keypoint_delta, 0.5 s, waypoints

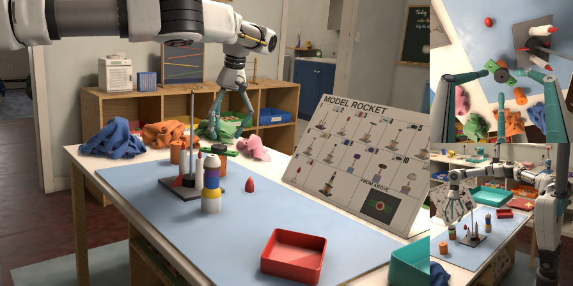R 35 306 1194, -11 98 16, -98 -13 15, 66, tips 0 -41 199, 33 19 199, -34 19 199. Camera 456, 1 27 96, 100 -4 0

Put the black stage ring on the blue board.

R485508522481492533552516416t500507500i493495499m508496499
